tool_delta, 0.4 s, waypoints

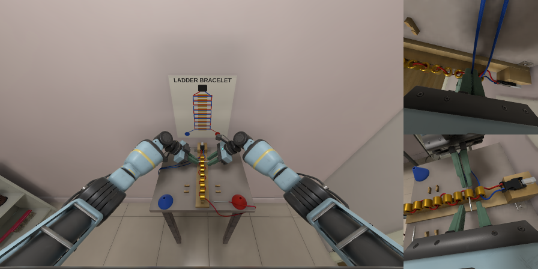R 42 564 454, -71 70 0, 1 0 100, 26. L -31 566 455, 71 71 0, 0 1 100, 3. Base. Head 0 40. Camera 621, 0 64 77, 100 0 0

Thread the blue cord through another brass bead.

R500500500500500500474 L500500500500500500497
